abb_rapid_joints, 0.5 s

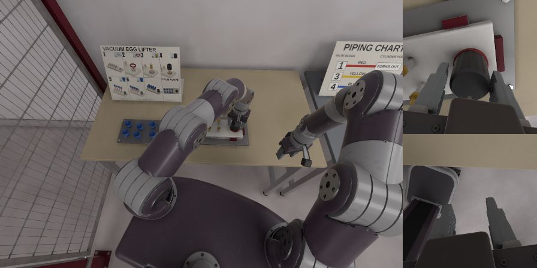R joints 0 34 23 105 0 18 -32, 421 -190 173, 0 0 -100, 53 -85 0, 44. L joints -16 72 17 49 0 43 13, 558 46 72, -1 0 -100, -5 -100 0, 57. Torso joints 884. Base. Camera 6 23 893, 46 18 -87, 36 -93 0
T_ROB_R: MoveAbsJ [0.0,34.3,23.3,104.7,-0.3,17.6,-31.7], vmax, fine, tool0;
T_ROB_R: g_MoveTo 43.8;
T_ROB_L: MoveAbsJ [-16.0,72.1,17.1,48.7,0.1,42.6,13.1], vmax, fine, tool0;
T_ROB_L: g_MoveTo 57.3;
Set_torso [884.3];
Set_base [0.0,0.0,0.0];

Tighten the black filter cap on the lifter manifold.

T_ROB_L: MoveAbsJ [-16.1,72.2,17.0,48.7,0.1,42.7,12.8], vmax, fine, tool0;
T_ROB_L: g_MoveTo 43.3;
Set_base [0.1,-0.1,0.0];
